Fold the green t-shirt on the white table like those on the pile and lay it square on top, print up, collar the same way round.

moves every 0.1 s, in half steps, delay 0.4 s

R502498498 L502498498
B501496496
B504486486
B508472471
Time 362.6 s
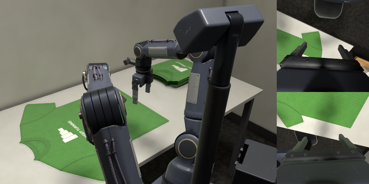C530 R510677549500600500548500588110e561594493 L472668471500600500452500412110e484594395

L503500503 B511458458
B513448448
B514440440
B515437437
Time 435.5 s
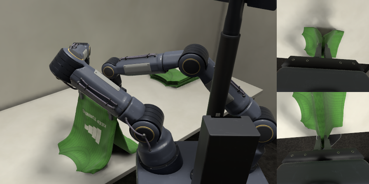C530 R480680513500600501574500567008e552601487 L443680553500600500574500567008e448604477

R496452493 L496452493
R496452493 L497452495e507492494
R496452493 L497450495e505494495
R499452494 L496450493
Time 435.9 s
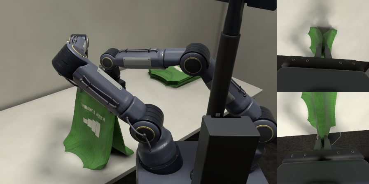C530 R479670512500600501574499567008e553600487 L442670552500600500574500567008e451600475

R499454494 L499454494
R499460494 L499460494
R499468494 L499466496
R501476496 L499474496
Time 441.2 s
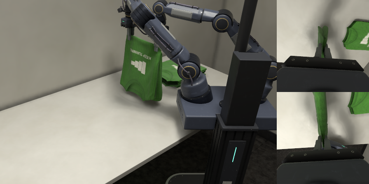C530 R535653643500600500574500568008e610602620 L498653683500600500574500568008e513596605

B538481500
B533484500
B527487500
B522489500
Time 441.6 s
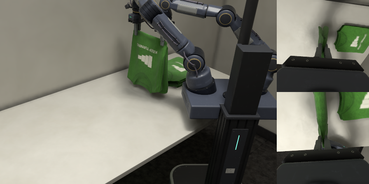C530 R543653663500600500574500568008e618602640 L506653703500600500573500568008e522596626

B515492500
B509496500
hold
hold
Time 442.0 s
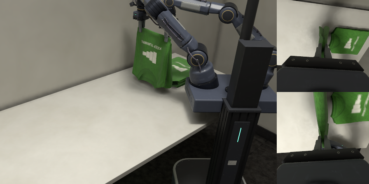C530 R549653675500600500573500568008e624602652 L512653715500600500573500568008e527596638

hold
hold
hold
hold
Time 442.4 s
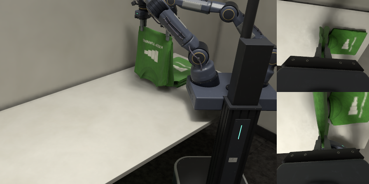C530 R550653677500600500573499568008e625602655 L513653717500600500573500568008e528596640

R503498497
hold
hold
hold
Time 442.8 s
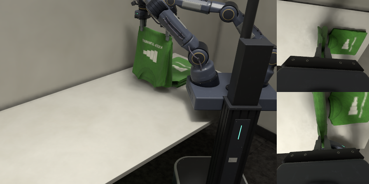C530 R550653677500600500573499568008e625602655 L513653717500600500573500568008e528596640

hold
hold
hold
hold
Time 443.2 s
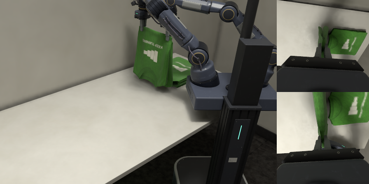C530 R550653677500600500573499568008e625602655 L513653717500600500573500568008e528596640

hold
hold
hold
hold
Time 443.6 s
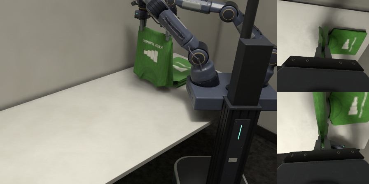C530 R550653677500600500573499568008e625602655 L513653717500600500573500568008e528596640

hold
hold
hold
hold
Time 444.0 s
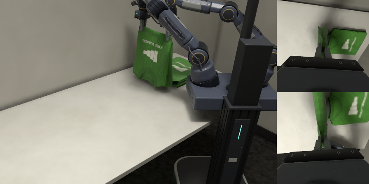C530 R550653677500600500573499568008e625602655 L513653717500600500573500568008e528596640

R508500500 L506498501
R513500505 L513500505
R521502512 L521500512
R526504515498500502500 L526502515498500502500
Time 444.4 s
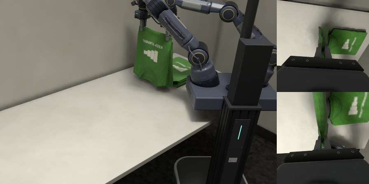C530 R550653677500600500573499568008e625602655 L513653717500600500573500568008e528596640

R533506519 L533504519
R538506522498502502500 L538506522498502502500
R538510524498502502500 L538508524498502502500
R538512524 L536510525
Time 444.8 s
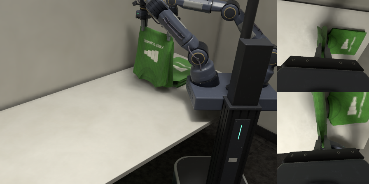C530 R553654680499600500573501568008e628598655 L517654720499600499573501568008e528596642

R536512523498500502500 L534512523498500502500
R533514521497500503500 L534514523498500502500
R533516521497500503500 L534516523497500503500
R531520522497500503500 L532518524497500505500
